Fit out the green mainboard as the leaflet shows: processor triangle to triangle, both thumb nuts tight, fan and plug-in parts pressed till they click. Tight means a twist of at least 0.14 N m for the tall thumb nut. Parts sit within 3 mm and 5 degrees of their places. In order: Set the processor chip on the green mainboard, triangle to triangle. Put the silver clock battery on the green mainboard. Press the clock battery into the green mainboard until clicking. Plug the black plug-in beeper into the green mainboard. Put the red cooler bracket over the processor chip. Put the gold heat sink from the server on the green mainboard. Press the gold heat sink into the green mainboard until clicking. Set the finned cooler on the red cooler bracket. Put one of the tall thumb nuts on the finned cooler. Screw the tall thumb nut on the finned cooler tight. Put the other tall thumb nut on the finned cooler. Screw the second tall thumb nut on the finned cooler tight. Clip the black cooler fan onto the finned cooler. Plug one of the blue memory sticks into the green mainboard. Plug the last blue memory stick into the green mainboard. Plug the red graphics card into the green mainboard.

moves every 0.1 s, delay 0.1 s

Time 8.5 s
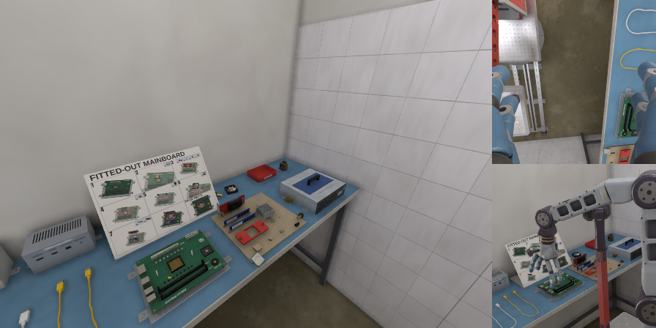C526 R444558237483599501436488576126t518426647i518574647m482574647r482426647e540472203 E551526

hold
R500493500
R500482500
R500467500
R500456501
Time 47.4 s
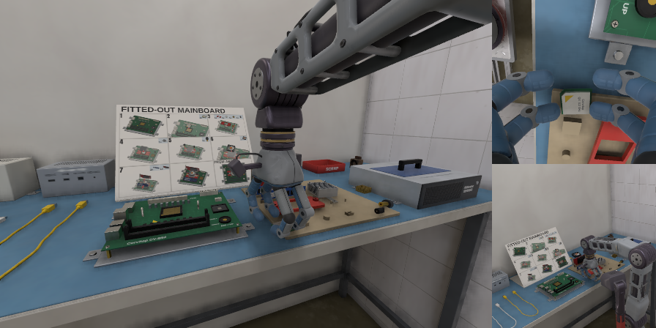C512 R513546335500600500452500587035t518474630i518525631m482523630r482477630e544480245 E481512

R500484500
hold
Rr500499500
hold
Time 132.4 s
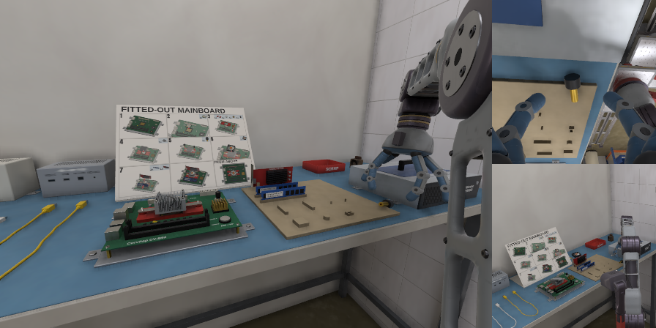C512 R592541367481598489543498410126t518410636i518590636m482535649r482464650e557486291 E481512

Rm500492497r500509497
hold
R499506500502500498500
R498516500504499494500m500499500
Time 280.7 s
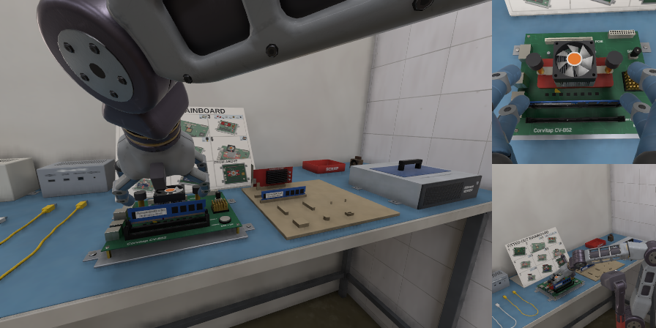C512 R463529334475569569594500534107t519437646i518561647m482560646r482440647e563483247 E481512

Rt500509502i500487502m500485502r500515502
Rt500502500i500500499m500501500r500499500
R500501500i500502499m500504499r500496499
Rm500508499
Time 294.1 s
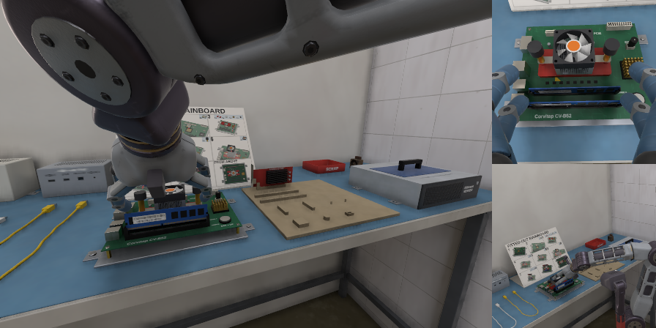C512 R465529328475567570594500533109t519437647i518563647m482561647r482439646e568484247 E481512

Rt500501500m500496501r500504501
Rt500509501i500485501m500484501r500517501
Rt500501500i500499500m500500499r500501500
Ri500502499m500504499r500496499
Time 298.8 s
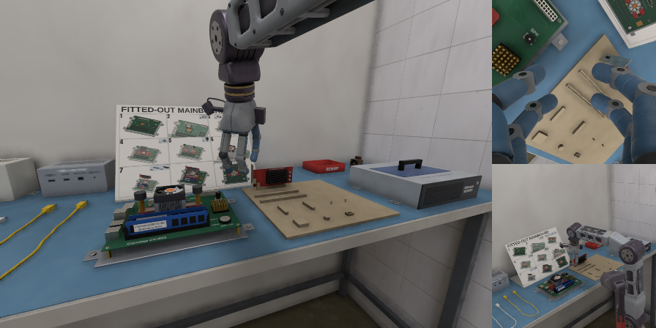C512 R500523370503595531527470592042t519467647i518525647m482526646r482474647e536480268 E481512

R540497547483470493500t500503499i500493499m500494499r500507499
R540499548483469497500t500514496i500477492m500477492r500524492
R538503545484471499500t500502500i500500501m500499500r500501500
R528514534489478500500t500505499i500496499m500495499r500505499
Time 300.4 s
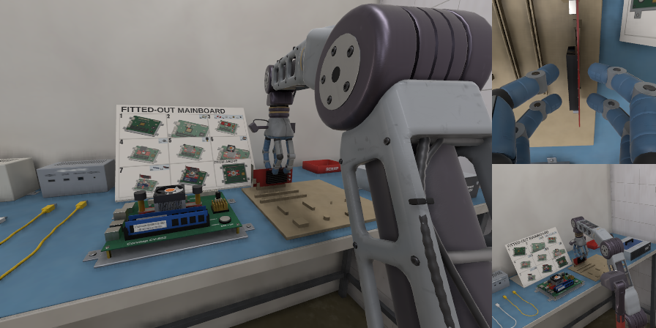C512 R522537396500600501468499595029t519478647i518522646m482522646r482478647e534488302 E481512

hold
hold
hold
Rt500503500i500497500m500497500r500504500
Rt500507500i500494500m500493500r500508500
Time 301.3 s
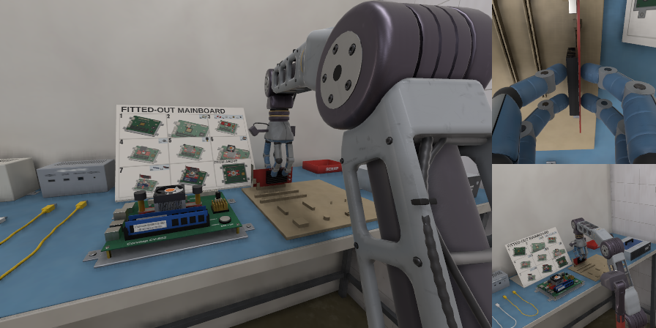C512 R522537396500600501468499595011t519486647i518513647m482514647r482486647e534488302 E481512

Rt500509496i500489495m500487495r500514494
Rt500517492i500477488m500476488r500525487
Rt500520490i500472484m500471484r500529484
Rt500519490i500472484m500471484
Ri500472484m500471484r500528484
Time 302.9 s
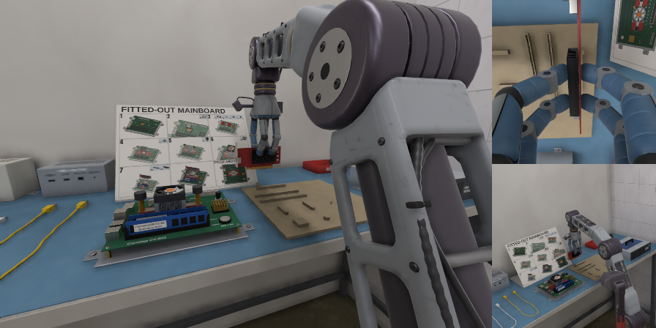C512 R506520387500600501467499594006t519489646i518512646m482512646r482489646e528487299 E481512

R444498471
R444499472
R444498471
R443500472499499501500
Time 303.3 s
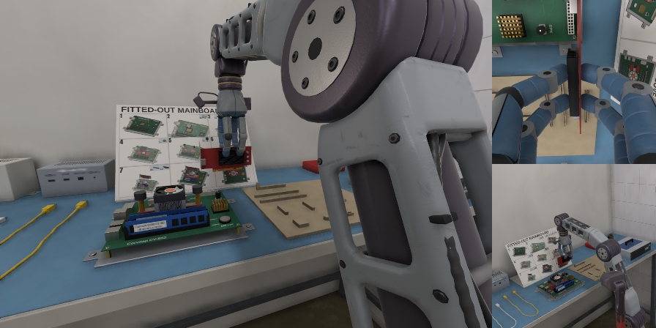C512 R483519375501600501467499594006t519489646i518512646m482512646r482489646e522486293 E481512

R444500472
R444504473
R448509474
R463521482
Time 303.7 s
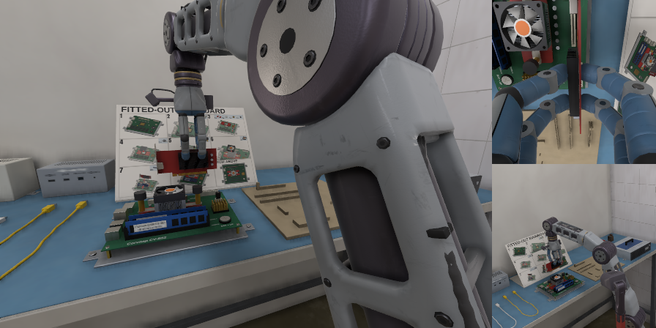C512 R461520364500600501466500594006t519489646i518512646m482512646r482489646e514487291 E481512

R481528490
R495521497
R499508499
hold
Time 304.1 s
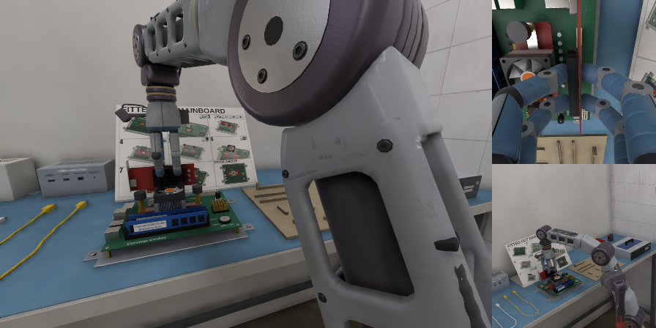C512 R453528360500600500466500594006t519489646i518512646m482512646r482489646e514487289 E481512

hold
hold
R501500501
R501501502
R501503502
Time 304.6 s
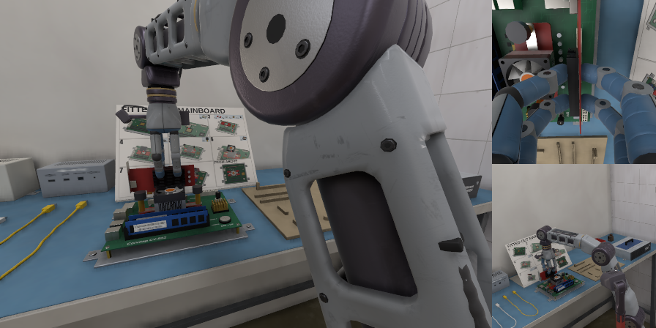C512 R453528360500600500466500594006t519489646i518512646m482512646r482489646e514487290 E481512

R500504501
R500505501
R500505500
R500506500
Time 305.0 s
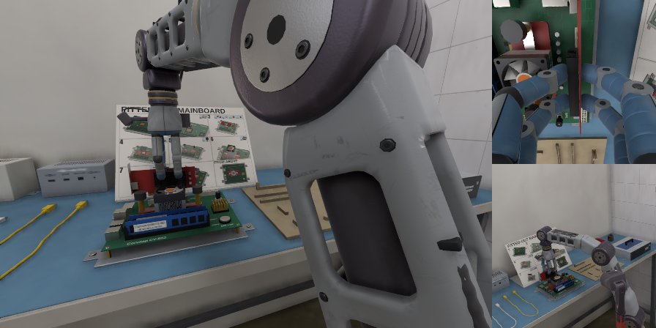C512 R453530361500600500466500594006t519489646i518512646m482512646r482489646e514487290 E481512

R500505500
R500505500
R500505500
R500505500
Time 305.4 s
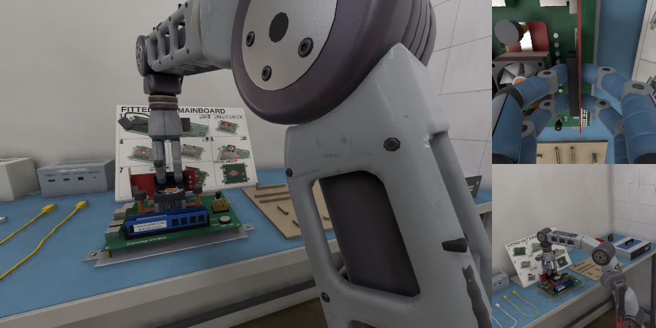C512 R453532361500600500466500594006t519489646i518512646m482512646r482489646e514487289 E481512

R500505500
R500504500
hold
hold
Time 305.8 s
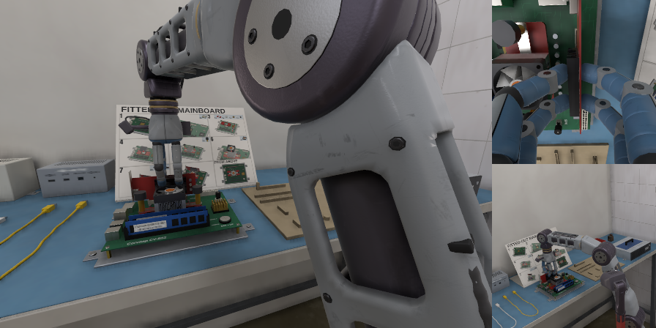C512 R453534361500600500466500594006t519489645i518512645m482512646r482489646e515487289 E481512

R500500500
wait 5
R500501500
R500502500
R500504500
R500505500
R500506500
R500507500
R500508500
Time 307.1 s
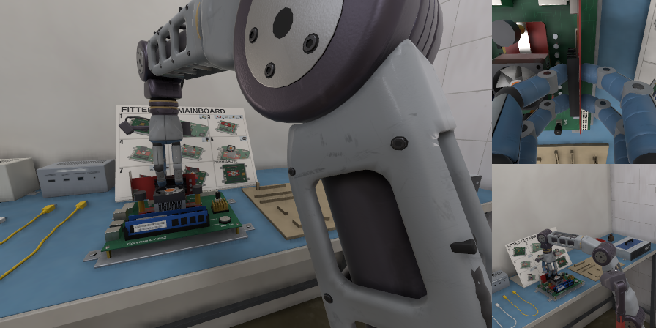C512 R454534361500600501466499594006t519489645i518512645m482512645r482489646e515486289 E481512

R499508500
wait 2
R500504500t500510496i500485494m500484493r500515494
R500501500500501500500t500501500i500499500m500499500r500501500
R500500500t500499500i500501500m500501500r500499500
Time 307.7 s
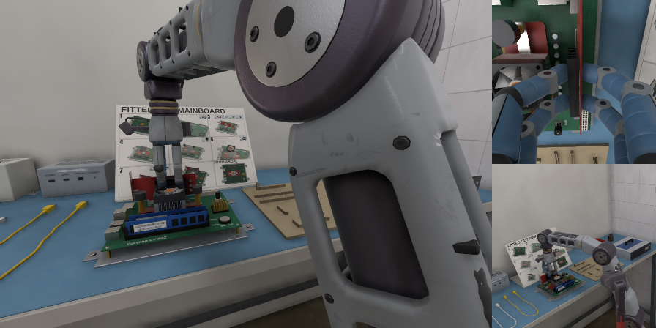C512 R454534359500600501466499594007t519489645i518512646m482513646r482489646e515486288 E481512

R500500500500500500500
R500498500t500500499
R500494500t500499500i500500499m500500499r500499500
R500488500t500495500i500504500m500504500r500495500
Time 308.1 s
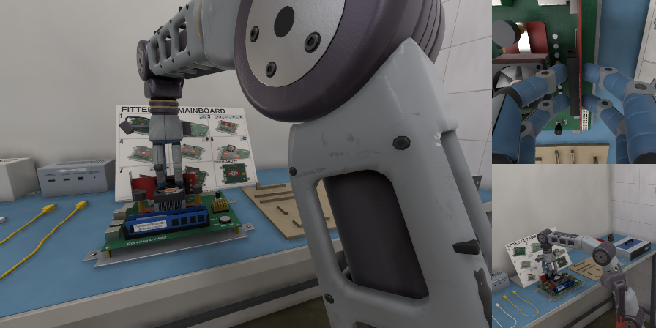C512 R454534361500600501467499594011t519487646i518514646m482515646r482487646e515486289 E481512

R500483500t500493500i500506500m500506500r500492500
R500480500
R500480500t500497501m500503501r500496501
R500486500i500501501
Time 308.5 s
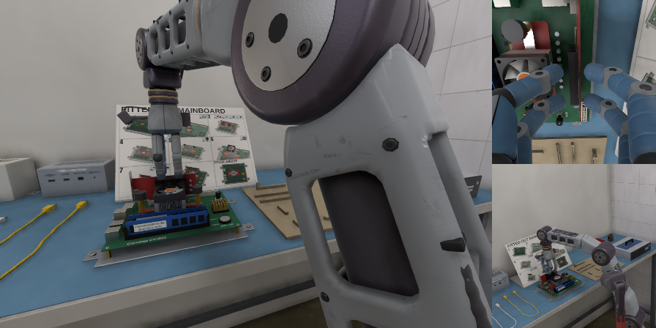C512 R454527361499600501467499594023t519481646i518520646m482520646r482481646e514487290 E481512

hold
R500500500m500499500
hold
hold
R504486497502505502500t500497500i500503500m500503500r500497500
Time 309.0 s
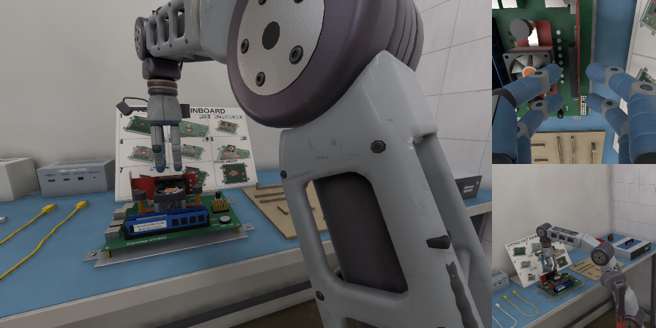C512 R454524361500600501467499594024t519480647i518520647m482520647r482480647e513487290 E481512

R509473492505510505500t500493500i500506500m500507500r500494500
R517469486509518510500t500490500i500510500m500510500r500490500
R521478482511524514500t500489500i500511500m500511500r500489500
R525483479512528517500t500489500i500512500m500512500r500488500
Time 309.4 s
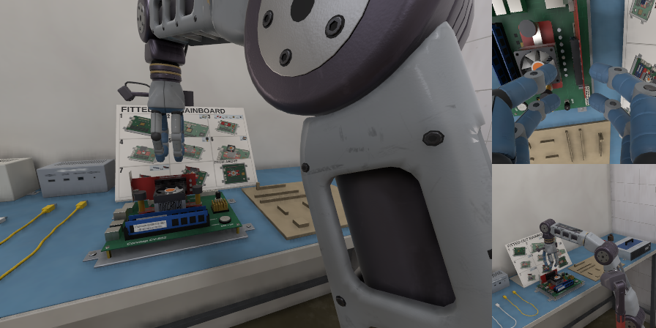C512 R458515357491599510484489598039t519472647i518527647m482527647r482473647e523482279 E481512

R525487478512528518500t500489500i500512500m500512500r500488500
R525488478511528519500t500490500i500511500m500511500r500489500
R525488478509527521500
R524488479508526523500
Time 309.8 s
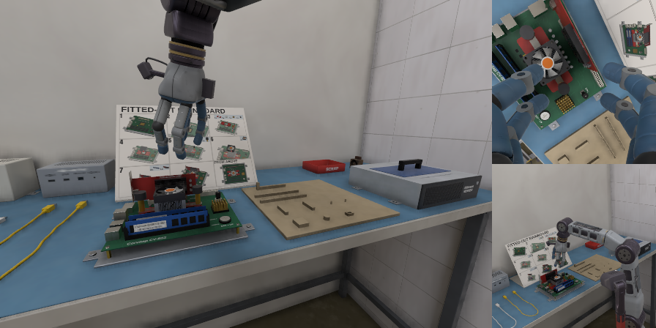C512 R467510349475592531527476593066t519459647i518541647m482541647r482460647e542479256 E481512

R524488479508525524500
R524489479507524524500
R525489479506522525500
R524490480505520526500
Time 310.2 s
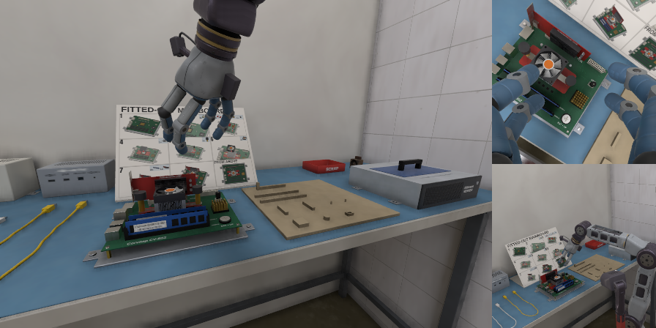C512 R477505342461577551564483575070t519457647i518543647m482543647r482457647e558484234 E481512

R521490481505518524500
R513494488503511516500
hold
hold
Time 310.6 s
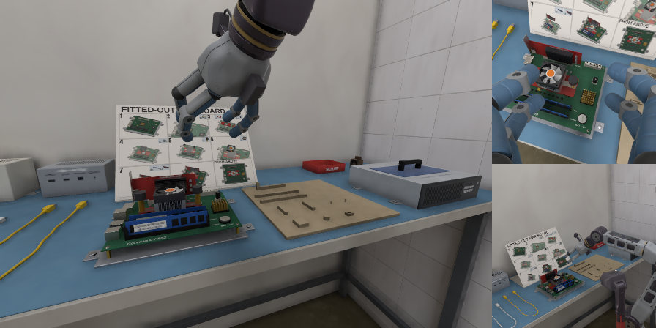C512 R483501336453561563580501559070t519457647i518543647m482543647r482457647e566490222 E481512

R500500500
hold
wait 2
R500500500500501500500
hold
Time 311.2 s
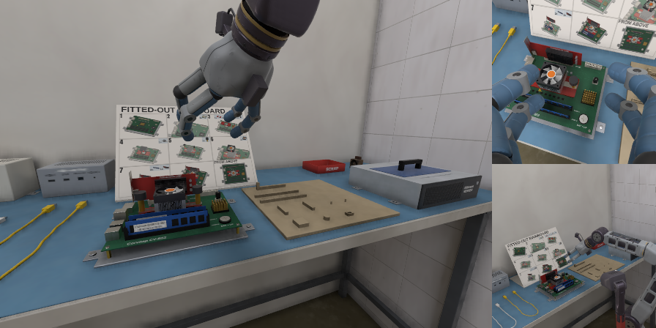C512 R483501336453561563581500559070t519457647i518543647m482543647r482457647e566490222 E481512

hold
hold
hold
hold
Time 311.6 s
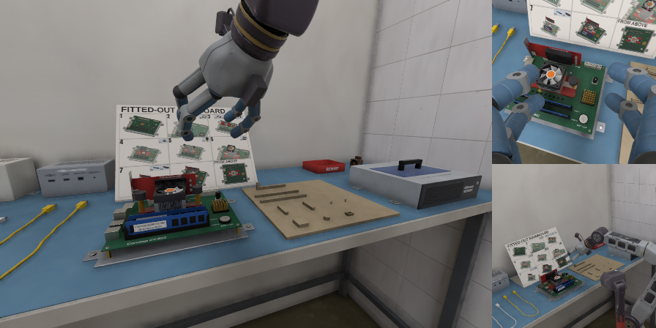C512 R483501336453561564581500559070t519457647i518543647m482543647r482457647e566490222 E481512

hold
hold
hold
hold
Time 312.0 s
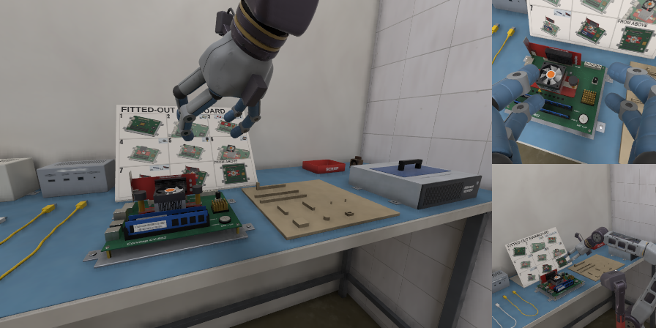C512 R483501336453561564581500559070t519457647i518543647m482543647r482457647e566490222 E481512

done
